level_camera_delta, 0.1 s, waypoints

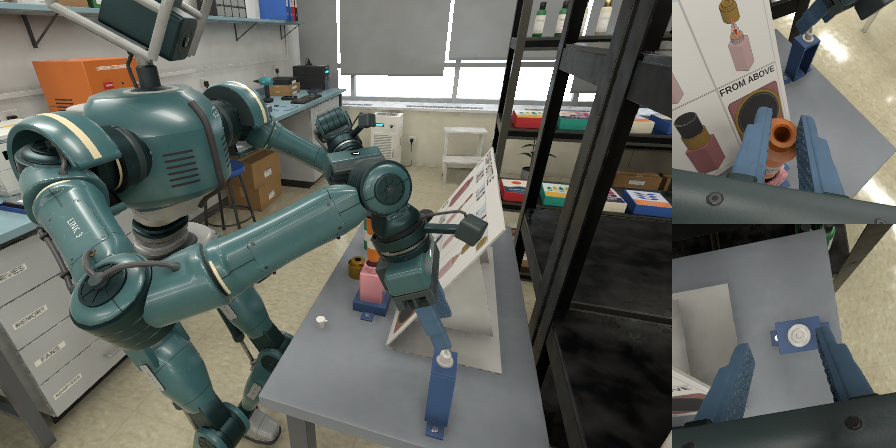R 131 342 365, 41 90 -12, -28 -1 -96, 50. L 64 276 599, 35 55 -76, -91 1 -41, 21. Base. Camera 499, -1 46 89, 100 3 0

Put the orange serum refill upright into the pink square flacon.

R500500500501499499500 L500517500500500500480 B500500500
